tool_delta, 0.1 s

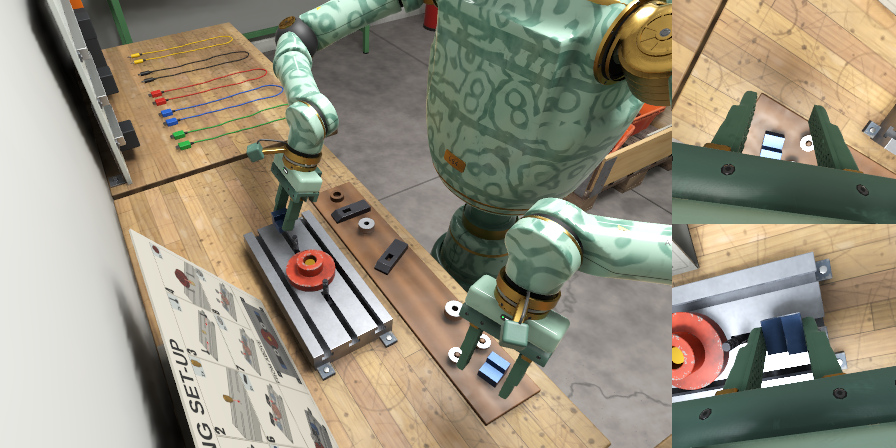R -121 602 655, -32 93 -18, -48 0 88, 35. L 178 561 301, -21 95 -23, -75 0 67, 51. Base. Camera 688, -2 69 73, 100 3 0

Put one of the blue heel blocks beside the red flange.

R498500503500500500465 L500500500500500500500 B500500500
